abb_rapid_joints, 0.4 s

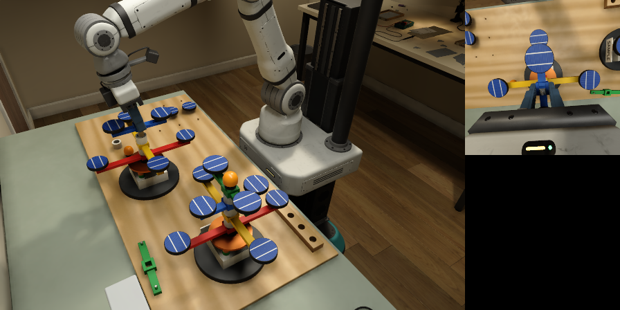R joints -7 20 85 2 87 8, 549 70 1041, -21 0 -98, 1 100 0, 25. Torso joints 384. Camera 708 792 1508, -39 -67 -63, -87 50 0
MoveAbsJ [-7.4,19.8,84.9,1.7,87.1,7.8], vmax, fine, tool0;
g_MoveTo 24.7;
Set_torso [383.6];

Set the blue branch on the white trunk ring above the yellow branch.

MoveAbsJ [-7.4,20.4,87.0,1.6,84.3,7.7], vmax, fine, tool0;
g_MoveTo 0.0;
